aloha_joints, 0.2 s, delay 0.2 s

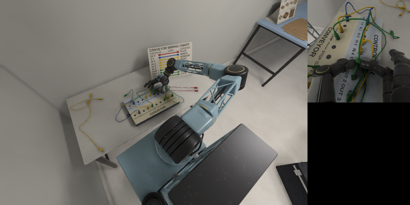R joints 87 93 67 97 -45 70 -13, 533 -250 69, -6 73 -68, 100 8 0, 7, tips 0 -18 157, 30 95 176, 0 13 161, -30 94 176. Torso joints 639. Base. Head -37 58. Camera -5 161 976, 43 -32 -85, -60 -80 0
[1.518, 1.618, 1.165, 1.688, -0.784, 1.223, -0.221, 0.05, 0.000, -0.018, 0.157, 0.030, 0.095, 0.176, 0.000, 0.013, 0.161, -0.030, 0.094, 0.176, 0.639, 0.000, 0.000, 0.000, -0.646, 1.009]

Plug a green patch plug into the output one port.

[1.516, 1.624, 1.157, 1.684, -0.788, 1.217, -0.227, 0.00, 0.000, -0.009, 0.153, 0.030, 0.095, 0.176, 0.000, -0.003, 0.152, -0.030, 0.095, 0.176, 0.639, 0.000, 0.000, 0.000, -0.645, 1.009]
